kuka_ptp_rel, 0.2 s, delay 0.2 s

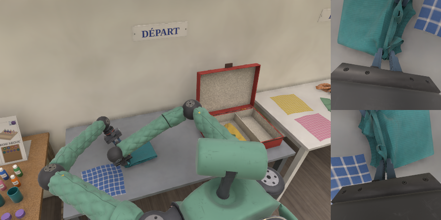R joints 94 0 -110 95 -108 93 96, 703 191 40, 37 -36 -86, -5 -93 36, 7. L joints 85 40 -97 80 119 -82 -144, 839 194 42, -36 -37 -86, -8 93 -37, 20. Torso joints 622. Base. Camera -238 364 1192, 71 -33 -62, -41 -91 1

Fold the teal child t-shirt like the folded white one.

R: GRIP(19.8)
